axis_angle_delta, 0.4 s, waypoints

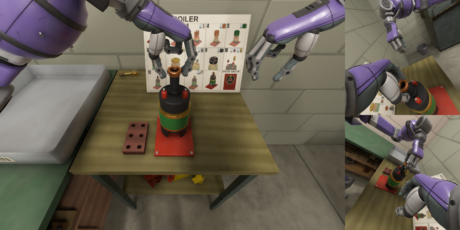R 472 -216 234, 0 0 -100, 26 97 0, 31, tips 15 24 125, 24 70 126, 6 70 125, -10 40 66. L 488 -3 232, 3 -6 -100, -25 97 -6, 37, tips 15 -21 124, 24 -73 126, 7 -73 125, -10 -41 61. Base. Head 0 48. Camera 187 0 411, 67 0 -74, 0 -100 0

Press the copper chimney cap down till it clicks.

right gripper: 3.1; thumb: 0.0 0.0 0.0; index: 0.0 0.0 0.0; middle: 0.0 0.0 0.1; ring: 0.0 0.0 0.0
left position: 0.0 -0.1 1.6; rotation: 0.89 0.45 0.01 2.2; gripper: 3.7; thumb: 0.0 0.1 0.0; index: 0.0 0.0 0.0; middle: 0.0 0.0 0.0; ring: 0.0 0.1 0.3
